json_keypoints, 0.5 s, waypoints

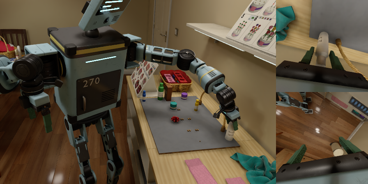R 297 -364 1140, 0 0 -100, 99 17 0, 110. L 606 519 926, 18 38 -91, -89 45 0, 51. Base. Camera 990 -497 1576, -68 58 -44, 64 77 3
{"right": {"points": [297.3, -364.2, 1260.0, 233.2, -374.8, 1140.0, 361.4, -353.2, 1140.1]}, "left": {"points": [583.8, 474.1, 1034.8, 573.9, 535.2, 926.0, 637.7, 503.3, 925.7]}, "base": [0.0, 0.0, 0.000]}

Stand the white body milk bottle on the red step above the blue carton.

{"left": {"points": [583.7, 474.1, 1032.5, 580.8, 532.0, 923.7, 631.2, 506.7, 923.5]}, "base": [-0.2, 0.1, 0.000]}
